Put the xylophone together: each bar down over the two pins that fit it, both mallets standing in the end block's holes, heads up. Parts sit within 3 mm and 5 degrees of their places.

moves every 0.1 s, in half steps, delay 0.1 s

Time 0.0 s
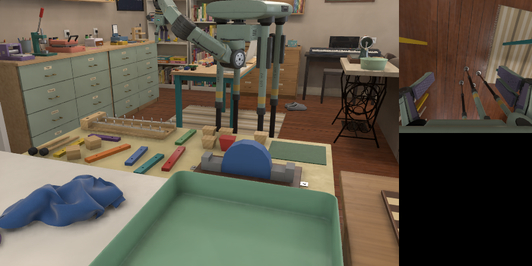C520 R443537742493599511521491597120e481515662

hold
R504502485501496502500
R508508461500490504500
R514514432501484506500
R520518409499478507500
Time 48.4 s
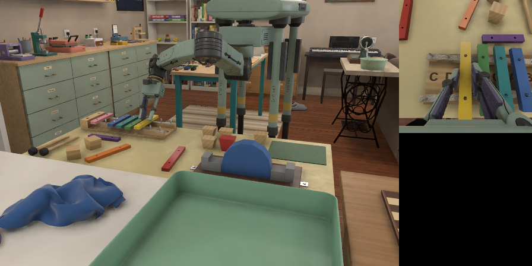C520 R444602580481582446406500533025e508527543

R500508500
hold
hold
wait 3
R500476500
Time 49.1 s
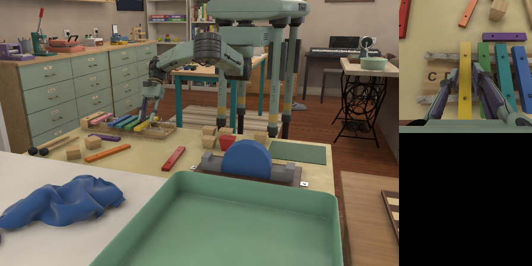C520 R444603580481582446406500533031e507528543

R498454496500502500500
R493442475500506500500
R483446449502510499503
R473464422502516499500e569512472
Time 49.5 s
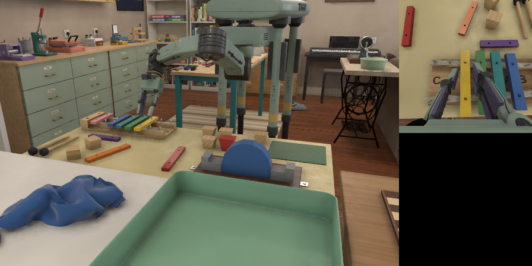C520 R443594576479582446407500536031e511525542

R469488409502520499505e567544464
R465500397500522500500e566546467
R464500395500522500500
R466500399500522500500
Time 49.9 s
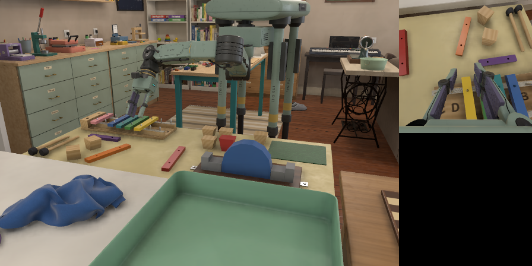C520 R437591557473583451413500549036e525530536

R466502403500522500504
R466510408500522500500
R464520413501520502500
R465538430501512502500
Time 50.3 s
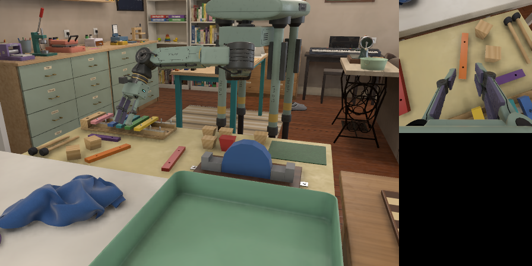C520 R429592536466583456421501562040e535535533

R468552446
R475550465498502501500
R481540478
R489524492
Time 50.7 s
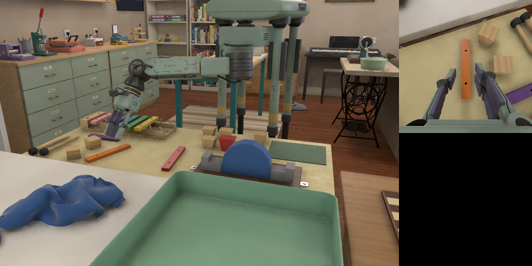C520 R424601526464583458424500565040e534542532

hold
hold
R500500500
R499502498
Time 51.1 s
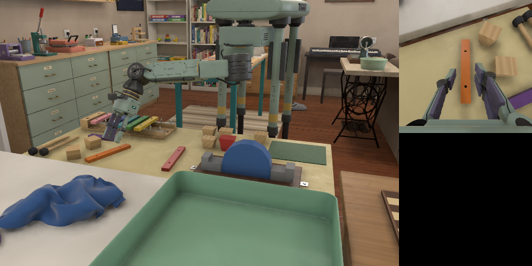C520 R423603525464583458424500565040e533544532

R492514493500498500500
R485526487501498502500
R484532485
R487528486
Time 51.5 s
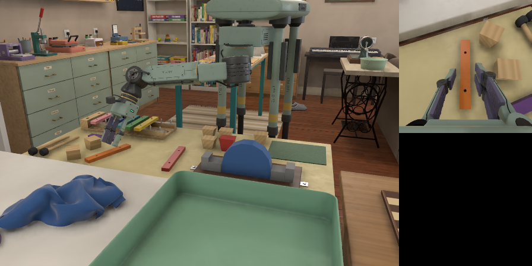C520 R421607523464583458423500564040e531546532

R490520489
R494516492500500500476
R497510495
R498504496
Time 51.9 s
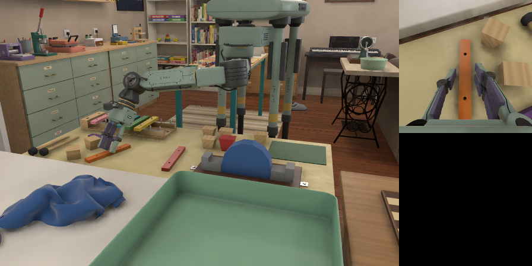C520 R419611521464583458423500564038e529549532

hold
hold
hold
hold
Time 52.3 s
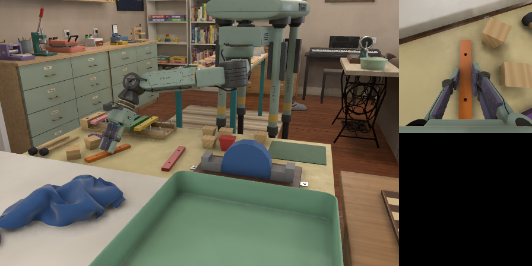C520 R419612521464583458423500564025e529549532

hold
R500474500
R501444502
R503416507
R511406519500498500500
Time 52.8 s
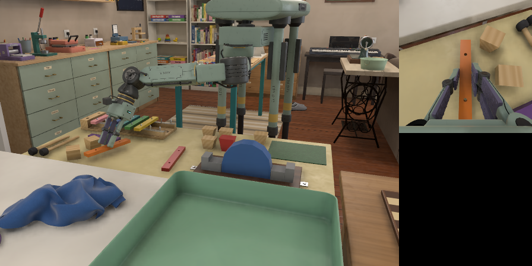C520 R419604521464583458423499564025e530546532

R530428546499490498500
R550460574499482498500
R561486593500480500500
R563498597502480499500
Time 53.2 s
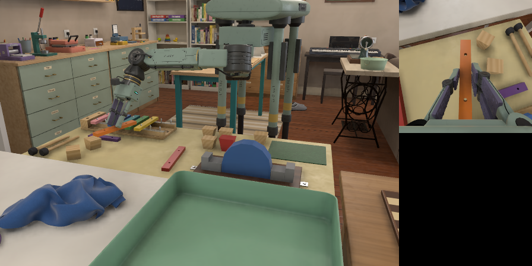C520 R426591533467583454418500558025e532537533

R564502596503478496500
R563502597503478496500e483472510
R563502597501480497500
R563504598501480497500
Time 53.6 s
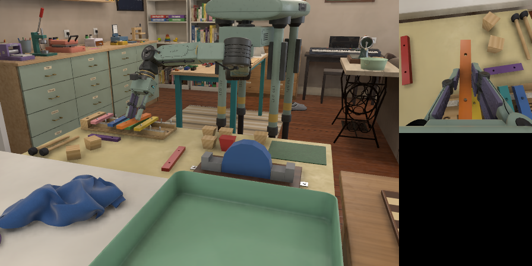C520 R440591553475583451411500545025e532532535

R561510593502480499500
R556516587502484499500
R544522566501490497500
R531522547
